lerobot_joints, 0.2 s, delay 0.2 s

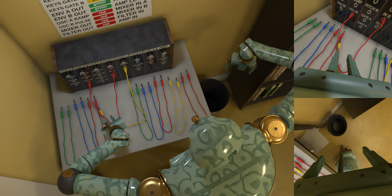R joints 108 77 -118 106 -118 86 -135, 414 -434 924, 0 -1 -100, -66 -75 1, 110. L joints 93 58 -125 125 28 -75 -51, 498 279 903, 76 6 -64, 10 -100 2, 23. Torso joints 337. Base. Camera 20 225 2227, 34 -12 -93, -46 -89 -6
{"right_j1.pos": 107.6, "right_j2.pos": 76.9, "right_j3.pos": -118.0, "right_j4.pos": 105.9, "right_j5.pos": -118.0, "right_j6.pos": 86.4, "right_j7.pos": -134.8, "right_grip.pos": 100, "left_j1.pos": 93.1, "left_j2.pos": 58.4, "left_j3.pos": -124.8, "left_j4.pos": 124.9, "left_j5.pos": 28.2, "left_j6.pos": -74.8, "left_j7.pos": -50.6, "left_grip.pos": 21, "t1.pos": 336.9, "forward.pos": 0.0, "left.pos": 0.0, "turn_left.pos": 0.0}

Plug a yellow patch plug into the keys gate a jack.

{"right_j1.pos": 107.6, "right_j2.pos": 76.9, "right_j3.pos": -118.0, "right_j4.pos": 105.9, "right_j5.pos": -118.0, "right_j6.pos": 86.4, "right_j7.pos": -134.8, "right_grip.pos": 100, "left_j1.pos": 90.8, "left_j2.pos": 58.7, "left_j3.pos": -125.4, "left_j4.pos": 121.8, "left_j5.pos": 25.2, "left_j6.pos": -72.8, "left_j7.pos": -49.7, "left_grip.pos": 21, "t1.pos": 337.1, "forward.pos": -0.1, "left.pos": 0.0, "turn_left.pos": 0.0}
